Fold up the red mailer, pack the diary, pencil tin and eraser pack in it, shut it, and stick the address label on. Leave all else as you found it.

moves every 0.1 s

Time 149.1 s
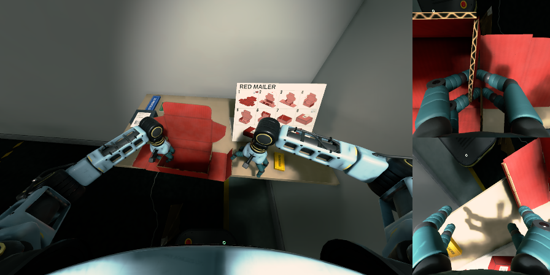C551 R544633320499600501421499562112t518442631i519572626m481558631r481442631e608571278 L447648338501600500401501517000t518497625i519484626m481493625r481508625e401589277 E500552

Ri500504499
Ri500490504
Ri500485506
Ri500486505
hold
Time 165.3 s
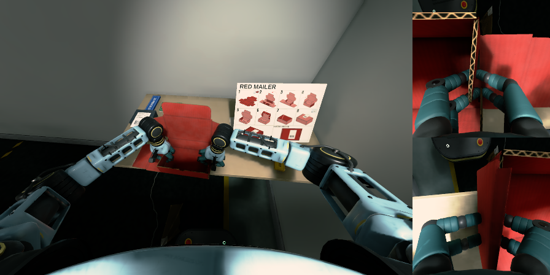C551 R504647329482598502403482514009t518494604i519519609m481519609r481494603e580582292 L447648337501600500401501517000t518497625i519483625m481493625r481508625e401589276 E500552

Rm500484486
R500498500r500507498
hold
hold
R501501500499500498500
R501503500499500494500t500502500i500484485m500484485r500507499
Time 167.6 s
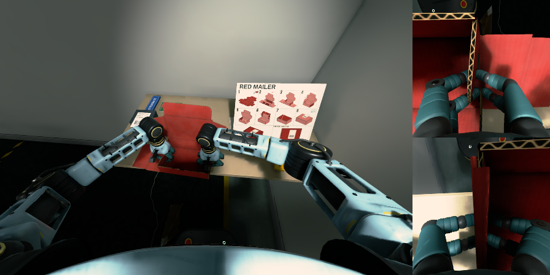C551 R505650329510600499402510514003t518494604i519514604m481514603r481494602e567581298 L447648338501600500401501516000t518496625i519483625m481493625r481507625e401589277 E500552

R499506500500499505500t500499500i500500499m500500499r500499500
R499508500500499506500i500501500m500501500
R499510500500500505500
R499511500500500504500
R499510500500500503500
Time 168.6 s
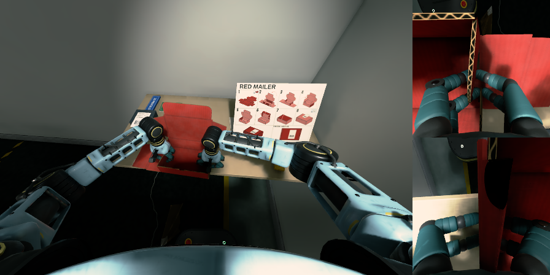C551 R504653329500600500401500514007t518492604i519515604m481515603r481492601e570582296 L447648338501600500401501516000t518496625i519483625m481493625r481507625e401589277 E500552

hold
hold
R500508500t500497504i500503505m500503505r500496507
R500509500t500499502i500499502m500499503r500499504
R500510500t500502500i500494499m500494499r500504500
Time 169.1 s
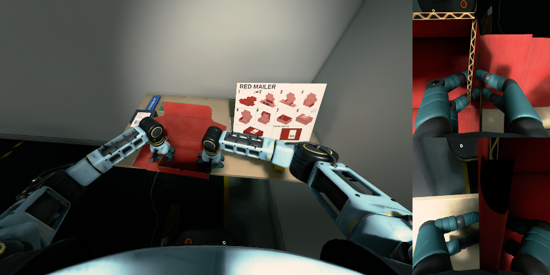C551 R504653329499600500401499514010t518491607i519517607m481516606r481491606e571582296 L447648338501600500401501516000t518496625i519483625m481493625r481507625e401589277 E500552

R500511500t500504497i500492496
Rt500504499i500494498m500495498r500505498
Rt500502500i500498500m500498500r500502500
Rt500501501i500500501m500500501r500501501
Rt500500501i500501501m500501501r500500501
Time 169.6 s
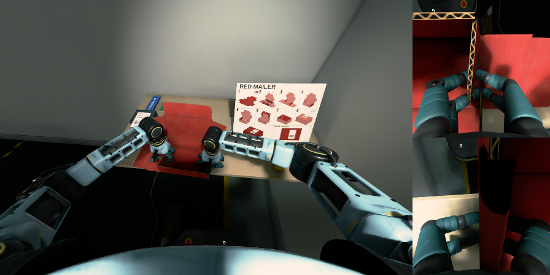C551 R504653329499600500401499514005t518492607i519514607m481514607r481492606e571582296 L447648338501600500401501516000t518496625i519483625m481493625r481507625e401589277 E500552

Rt500499501i500501501m500502501r500499501
Ri500502501m500502501
Rm500502501r500498502
hold
Rt500499501i500502502
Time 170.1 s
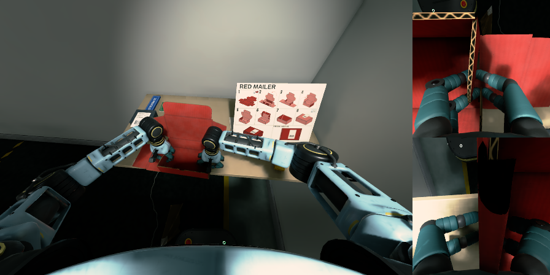C551 R504653329499600500401499514008t518491608i519515607m481515607r481490608e571582296 L447648338501600500401501516000t518496625i519483625m481493625r481507625e401589277 E500552

Rm500502502
hold
Rr500499500
R501511500t500503498i500497499m500497499r500504497
Rt500508494i500491494m500490494r500511492
R501512500t500511490i500485488m500485488r500516486
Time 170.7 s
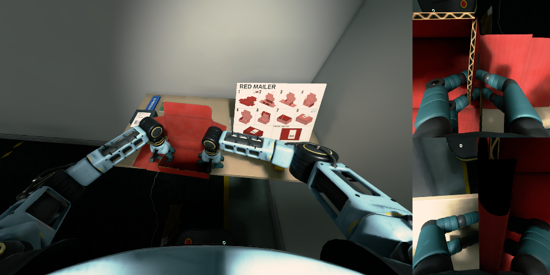C551 R504653329499600500401499514004t519493607i519513606m481513606r481492607e571582296 L447648338501600500401501516000t518496625i519483625m481493625r481507625e401589277 E500552

R501512500i500486489m500486489r500515487
R501513500t500509492
hold
hold
R500501502500500500500
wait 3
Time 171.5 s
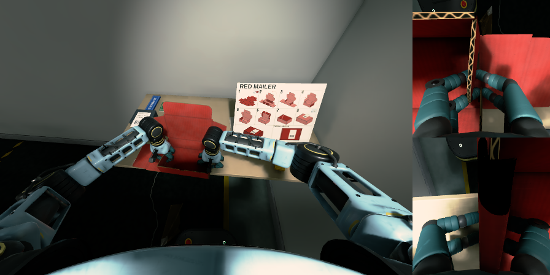C551 R504653329499600500401499514003t519493607i519512606m481512606r481493607e571582296 L447648337501600500401501516000t518496625i519483625m481493625r481507625e401589277 E500552

hold
R500501501
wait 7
Rt500507494i500489491m500489491r500511490
R500506500t500503498i500495497m500495497r500505497
R500512499499500499500t500499500i500501500m500501500r500499500
R500514499i500501500m500501500
hold
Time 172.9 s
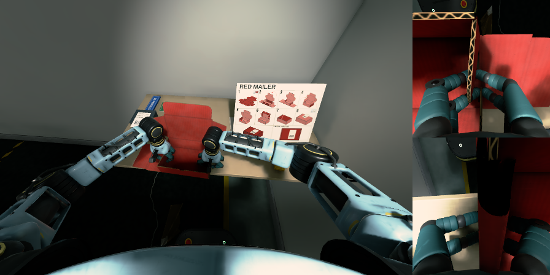C551 R504653330499600500401499514006t519491608i519514607m481514607r481491607e571583296 L447648338501600500401501516000t518496625i519483625m481493625r481507625e401589277 E500552

hold
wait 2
R500501502500500500500
hold
hold
Rt500501499i500500499m500500499r500501499
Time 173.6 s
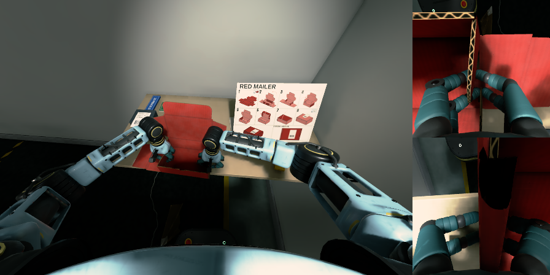C551 R504653329498600501401498514007t519491608i519514607m481514607r481491608e571582296 L447648338501600500401501516000t518496625i519483625m481493625r481507625e401589277 E500552

R500501501500500500500
Rt500501498
Ri500499499m500499499
hold
Rr500502498
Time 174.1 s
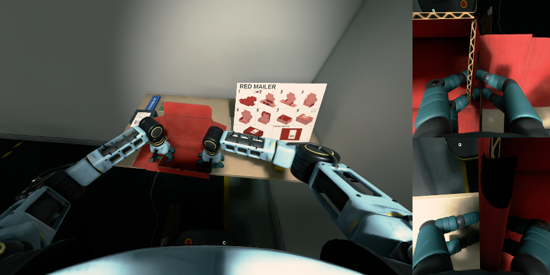C551 R504653329498600501401498514007t519491607i519515606m481514607r481491608e572582296 L447648337501600500401501516000t518496625i519483625m481493625r481507625e401589277 E500552

R500500501
hold
hold
Ri500498499
Rt500499500i500500499m500500499r500500499
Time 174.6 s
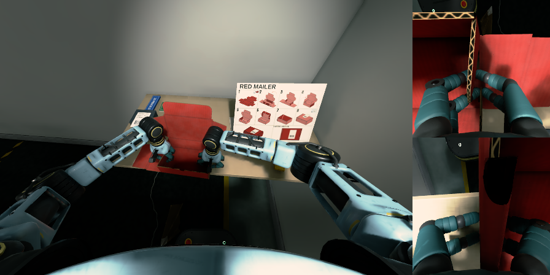C551 R504653329498600501401498514007t519491607i519514606m481514607r481491607e572582295 L447648337501600500401501516000t518496625i519483625m481493625r481507625e401589277 E500552

Ri500501500m500501500
Rt500499500r500499499
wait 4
Rr500500501
hold
hold
Rt500498500i500502499m500502499r500498500
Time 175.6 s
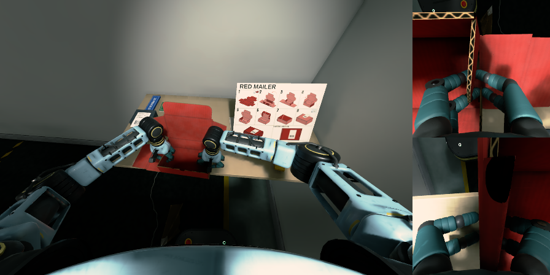C551 R504653329498600501401498514010t519490607i519516606m481516607r481490607e572582296 L447648337501600500401501516000t518496625i519483625m481493625r481507625e401589277 E500552

hold
R500503500i500502500m500502500
R501506499499500498500
R501508498498500496500
R501505498498500495500
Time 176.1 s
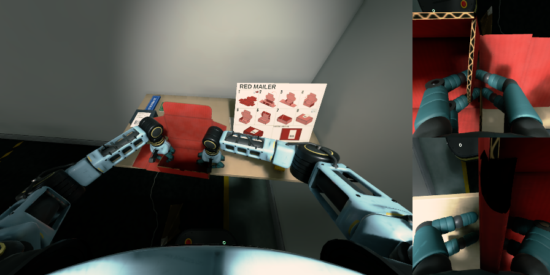C551 R504653329499600500401499514014t519488607i519518606m481518606r481488607e571582296 L447648338501600500401501516000t518496625i519483625m481493625r481507625e401589277 E500552

R501502498
R501499498499500496500
R501496499499499496500m500499500
R500493499499499496500
R500492499
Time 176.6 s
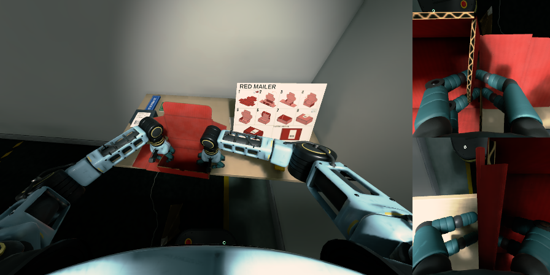C551 R505652329503600499401503514014t519488607i519519607m481518607r481488607e569582296 L447648337501600500401501516000t518496625i519483625m481493625r481507625e401589277 E500552

R500494500500500498500i500499500
R501497500
hold
Ri500498499m500498499
hold
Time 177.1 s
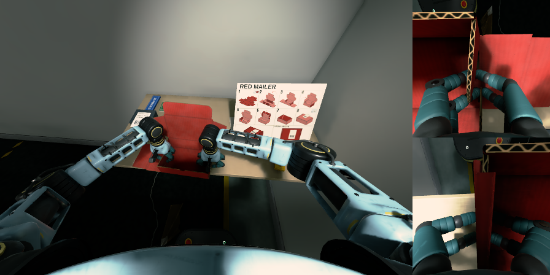C551 R505650328505600499401506514014t519488607i519518607m481518607r481488607e569581297 L447648337501600500401501516000t518496625i519483625m481493625r481507625e401589277 E500552

Rt500500502i500501502m500501502r500500502
Rt500503502i500502502m500502502r500503502
Ri500502502m500502502
Rt500504501r500504501
Rt500505500r500505500
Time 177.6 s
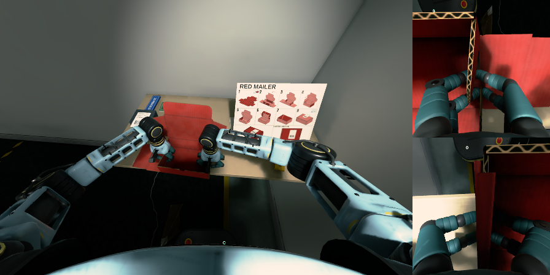C551 R505650328505600499401505514013t519491609i519520609m481520609r481490609e569581297 L447648337501600500401501516000t518496625i519483625m481493625r481507625e401589277 E500552

Rt500505500r500505500
Rt500501499i500497499m500497499r500502498
Rt500504495i500488493m500488493r500508492
Rt500508491i500482487m500482487r500514486
Rt500509491i500483487m500483487r500515486
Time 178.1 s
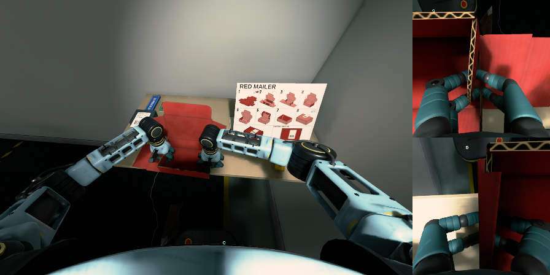C551 R505651328505600499401505514003t519495606i519515606m481514606r481495607e569581297 L447648337501600500401501516000t518496625i519483625m481493625r481507625e401589276 E500552

Rt500508493i500486489m500486489
Ri500487490r500514488
hold
R500498501500500503500
R500496501501500507500
R499495501501500510500
R499494501502500512500
